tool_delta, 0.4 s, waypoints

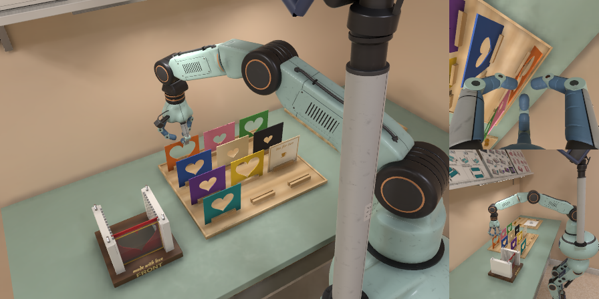R -169 754 1003, 0 100 0, -49 0 87, 25, tips 0 -20 133, 18 10 133, -18 11 133. Base. Camera 876, -2 62 78, 100 4 0

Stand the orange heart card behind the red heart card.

R500500515500500500492t500501500i496498499m504498499 B500500500
